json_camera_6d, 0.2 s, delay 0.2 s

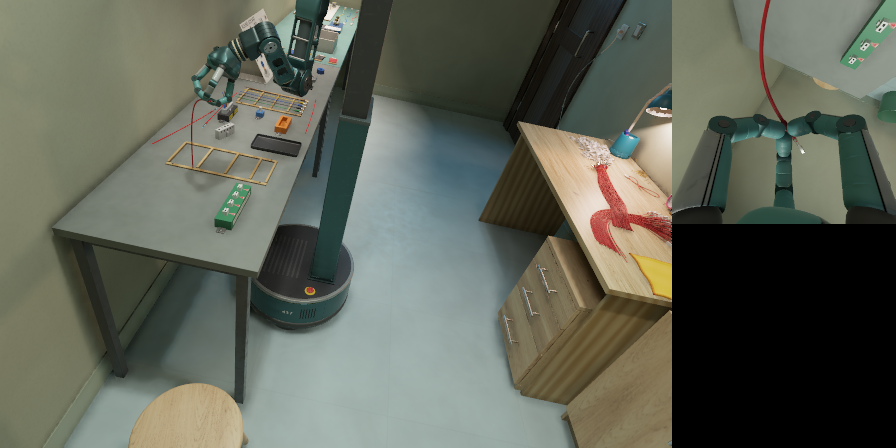R -359 -336 1098, -46 88 -5, 88 45 -16, 3, tips 0 -8 136, 12 7 136, -7 4 136. Base. Camera 1620, 16 -77 -62
{"arm": {"position": [-0.359, -0.336, 1.098], "rotation": [0.119, 0.123, 0.985, 0.878, 0.450, -0.162], "gripper": 0.003, "thumb": [0.000, -0.008, 0.136], "index": [0.012, 0.007, 0.136], "middle": [-0.007, 0.004, 0.136]}, "base": [0.000, 0.000, 0.000]}

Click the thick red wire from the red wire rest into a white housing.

{"arm": {"position": [-0.349, -0.342, 1.077], "rotation": [-0.085, -0.157, 0.984, 0.832, 0.533, 0.157], "gripper": 0.000, "thumb": [0.000, -0.005, 0.133], "index": [0.005, 0.003, 0.132], "middle": [-0.001, 0.000, 0.131]}, "base": [0.000, 0.000, 0.000]}
